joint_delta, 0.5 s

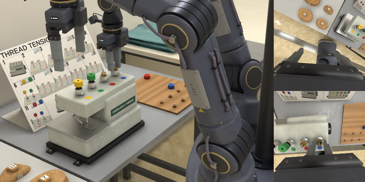R joints -46 30 -52 88 3 71 16, 475 -206 226, 1 0 -100, -33 -94 0, 27. L joints -16 14 4 62 -21 110 14, 424 222 430, 0 0 -100, 0 -100 0, 110. Torso joints 400. Base. Camera -12 1118 808, 27 -86 -43, -96 -28 -3

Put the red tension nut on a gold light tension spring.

R509473492449481565484510
